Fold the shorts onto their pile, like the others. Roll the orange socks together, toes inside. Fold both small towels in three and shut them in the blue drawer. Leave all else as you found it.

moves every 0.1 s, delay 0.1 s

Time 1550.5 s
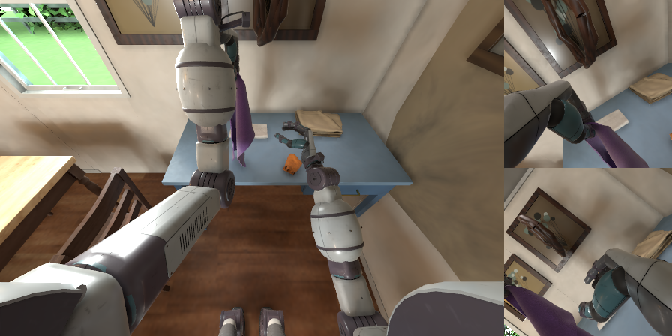C550 R533607394418500557556487582044t521526653i530590655m506590655e577657238 L485558414509598517493517402000t520458655i529439654m506437655e472606323 E500550

hold
hold
hold
hold
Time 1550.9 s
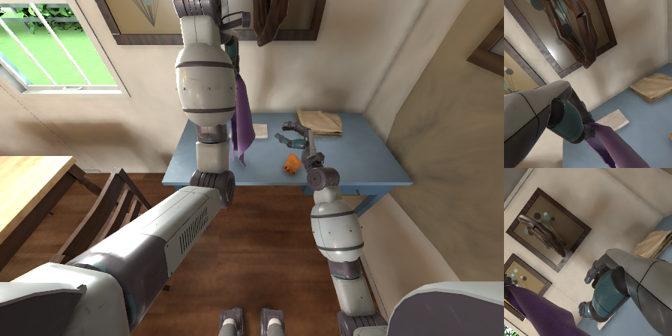C550 R533607394418500557556487582044t521526653i530590655m506590655e577657238 L485558414509598517493517402000t520458655i529439654m506437655e472606323 E500550

hold
hold
hold
hold
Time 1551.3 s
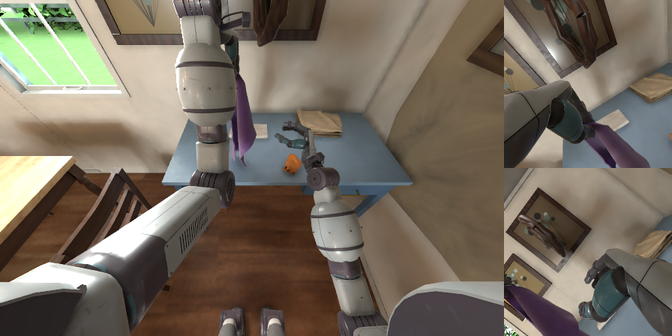C550 R533607394418500557556487582044t521526653i530590655m506590655e577657238 L485558414509598517493517402000t520458655i529439654m506437655e472606323 E500550

hold
hold
hold
hold
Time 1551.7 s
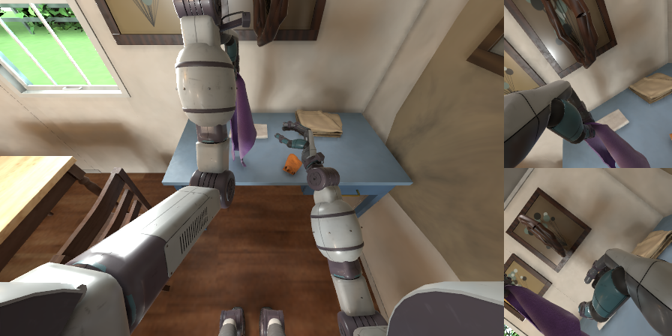C550 R533607394418500557556487582044t521526653i530590655m506590655e577657238 L485558414509598517493517402000t520458655i529439654m506437655e472606323 E500550

hold
hold
hold
hold
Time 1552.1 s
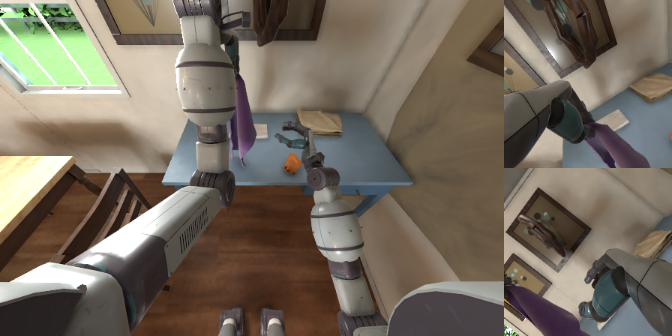C550 R533607394418500557556487582044t521526653i530590655m506590655e577657238 L485558414509598517493517402000t520458655i529439654m506437655e472606323 E500550

hold
hold
hold
hold
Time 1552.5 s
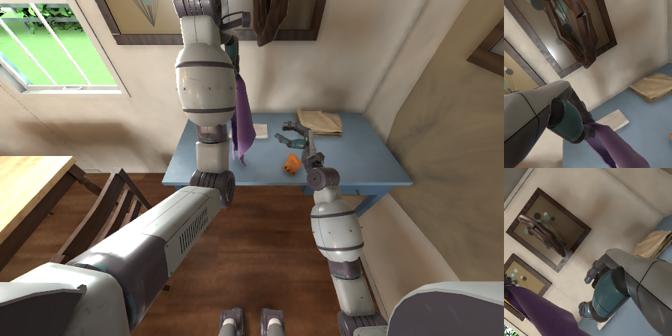C550 R533607394418500557556487582044t521526653i530590655m506590655e577657238 L485558414509598517493517402000t520458655i529439654m506437655e472606323 E500550

hold
hold
hold
hold
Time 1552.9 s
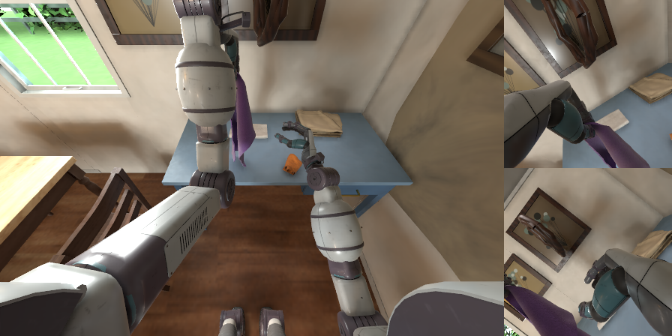C550 R533607394418500557556487582044t521526653i530590655m506590655e577657238 L485558414509598517493517402000t520458655i529439654m506437655e472606323 E500550

hold
hold
R499501499 L500500501500503500500e494499502
R499503498 L500500501500506500500e487499504
R499504498 L499500502500508500500e483499505
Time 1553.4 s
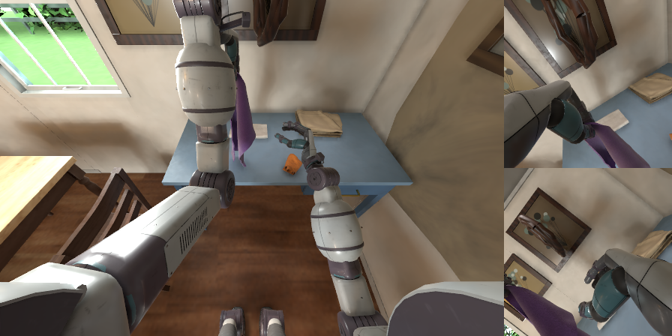C550 R533607394418500557556487582044t521526653i530590655m506590655e577657237 L485558414510598517492517402000t520458655i529439654m506437655e471606324 E500550

R498504498500499500500 L499500502500510499500e482498505
R498503498 L499500503500511499500e478497506
R499504498 L499500503500512499500e473496506
R499505497500499500500 L499501503499512499500e470496506
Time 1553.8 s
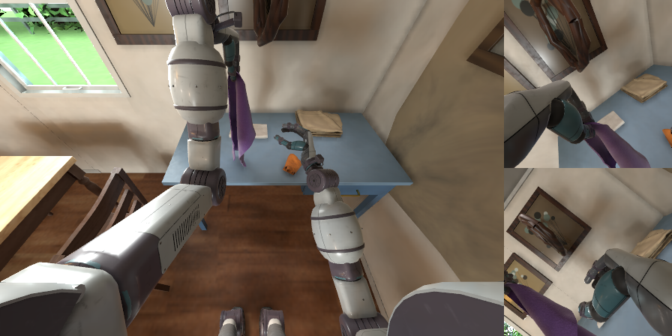C550 R533608393417500556556487582044t521526653i530590655m506590655e578656236 L485558415512598515479518404000t520458655i529439654m506438655e463606326 E500550

R498505497 L499499503500513499500e469494506
R498505497501499500500 L499499504500514499500e469493506
R498506497500499500500 L499500504500514499500e469493505
R498505497500499500500 L499500504500514499500e470492505
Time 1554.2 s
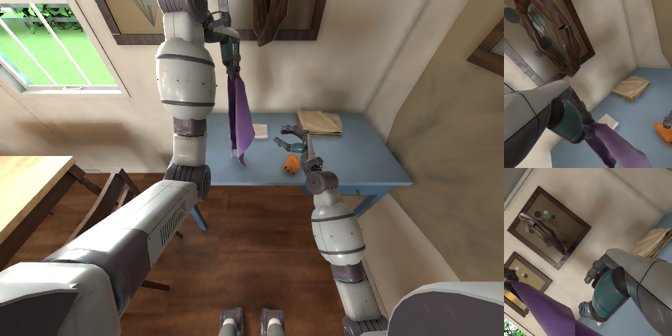C550 R532610392417500555555486583044t521526653i530590655m506590655e580656235 L485558416514598513462517409000t521458655i529439654m506438655e451604328 E500550

R498505497500499500500 L500500504500515499500e470491505
R498505497 L499500504500515499500e471489505
R499505497500499500500 L499500503500514499500e472489504
R498505497 L499499503500513498500e473488503
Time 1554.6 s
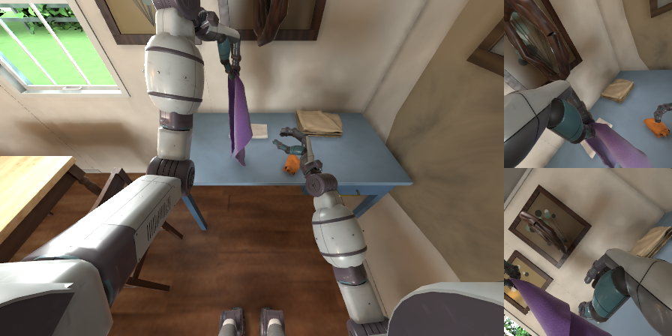C550 R531612391416500554554486583044t521526653i530590655m506590655e583656233 L484558417516598510445517418000t521458655i529439654m506438655e439600330 E500550

R499505497500499500500 L500500503499512498500e474487503
R498504498500499500500 L500500503500511499500e479488503
R499503498 L500500503500510499500e484490503
R499504498500499500500 L500500503500510499500e488491503
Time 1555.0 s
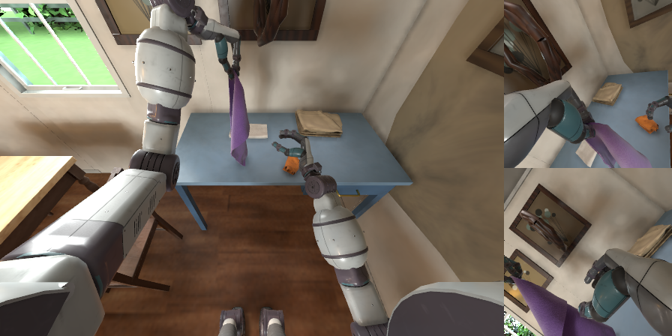C550 R531614390415500553553486584044t521526653i530590655m506590655e585655233 L484558419518598507432517428000t521458655i529439654m506439654e429595331 E500550

L500500502500508499500e490491502
R500501500 L500499501
hold
hold
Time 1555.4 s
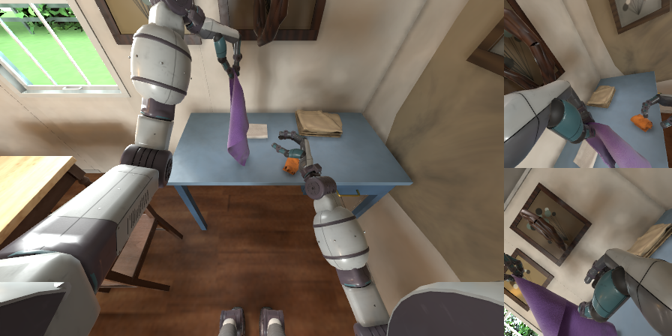C550 R530615390415500552552486584044t521526653i530590655m506590655e587655232 L484558419519598505425518436000t521458655i529439654m506439654e425592332 E500550

hold
hold
hold
hold
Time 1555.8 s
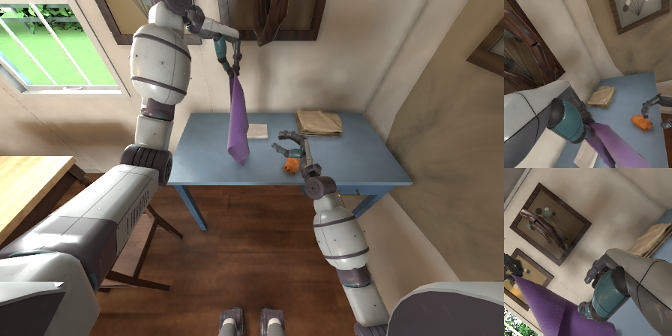C550 R530615390415500552552486584044t521526653i530590655m506590655e587655232 L484558420519598505425518436000t521458655i529439654m506439654e425592332 E500550

hold
hold
hold
hold
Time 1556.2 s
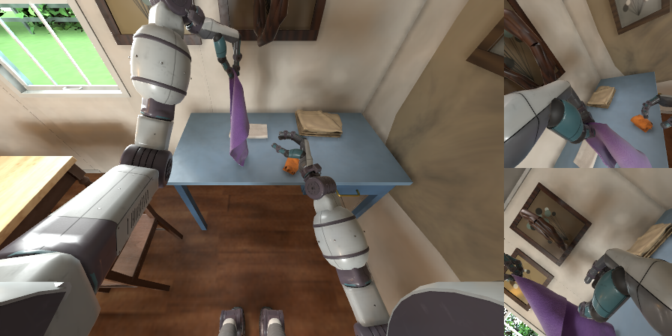C550 R530615390415500552552486584044t521526653i530590655m506590655e587655232 L484558420519598505425518436000t521458655i529439654m506439654e425592332 E500550

hold
hold
hold
hold
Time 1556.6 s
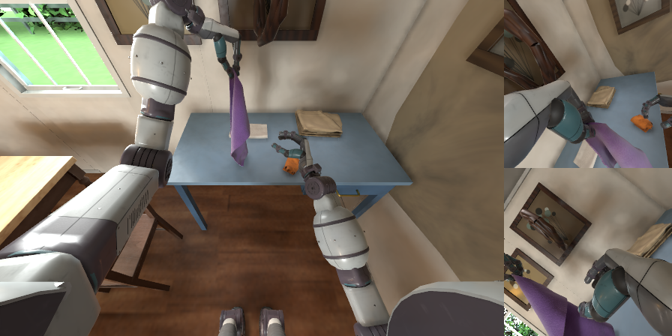C550 R530615390415500552552486584044t521526653i530590655m506590655e587655232 L484558420519598505425518436000t521458655i529439654m506439654e425592332 E500550

hold
hold
hold
hold
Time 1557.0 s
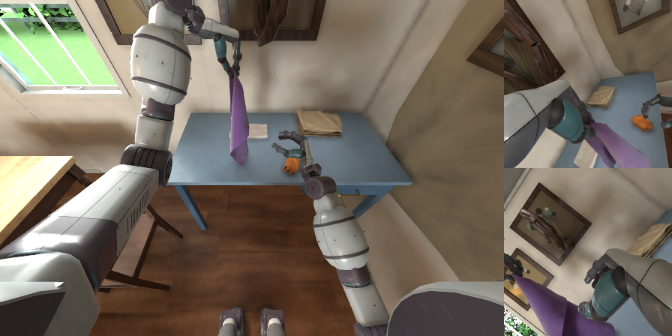C550 R530615390415500552552486584044t521526653i530590655m506590655e587655232 L484558420519598505425518436000t521458655i529439654m506439654e425592332 E500550

hold
hold
hold
hold
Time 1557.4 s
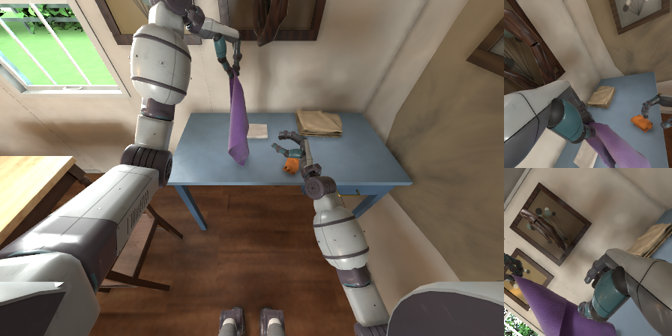C550 R530615390415500552552486584044t521526653i530590655m506590655e587655232 L484558420519598505425518436000t521458655i529439654m506439654e425592332 E500550

hold
hold
hold
hold
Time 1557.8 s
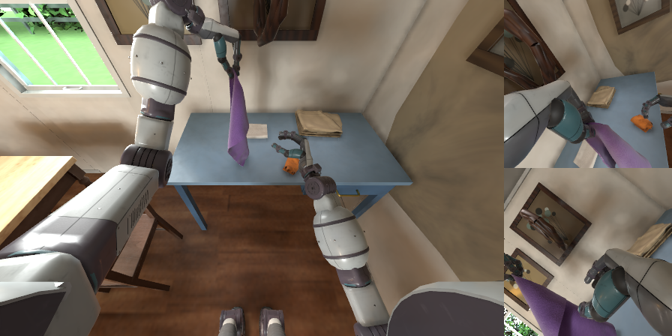C550 R530615390415500552552486584044t521526653i530590655m506590655e587655232 L484558420519598505425518436000t521458655i529439654m506439654e425592332 E500550

hold
hold
hold
hold
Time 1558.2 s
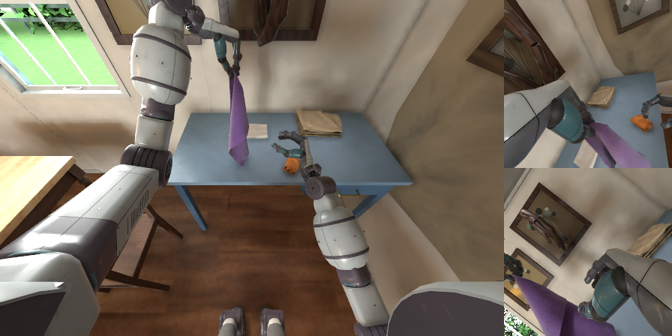C550 R530615390415500552552486584044t521526653i530590655m506590655e587655232 L484558420519598505425518436000t521458655i529439654m506439654e425592332 E500550

hold
hold
hold
hold
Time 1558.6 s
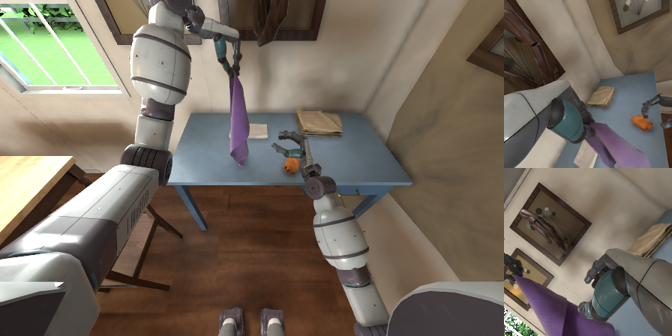C550 R530615390415500552552486584044t521526653i530590655m506590655e587655232 L484558420519598505425518436000t521458655i529439654m506439654e425592332 E500550

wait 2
R500500501500499500500 L500500499500504500500e494496502
R501500503500498500500 L500500498500507500500e489493502
R502500506500497500500 L499500498499509500500e486490502
R502499507500497500500 L499499497499510500500
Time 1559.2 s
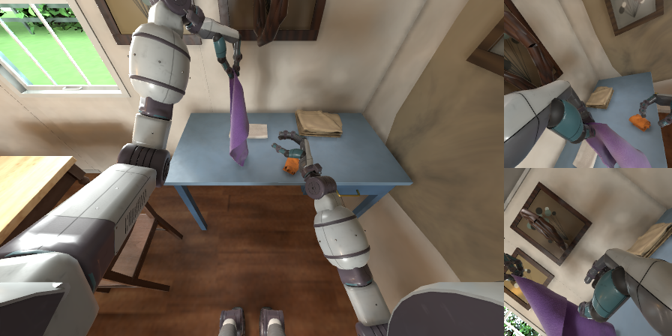C550 R530615390414500551551486585044t521526653i530590655m506590655e589654233 L484558419519598504422518439000t521458655i529439654m506439654e423591332 E500550

R503500507500496500500 L499500496500511500500
R502500507500496500500 L501501496500513500500
R504499508501496500500 L501499496500514500500
R502499508500495500500 L501499496499514500500
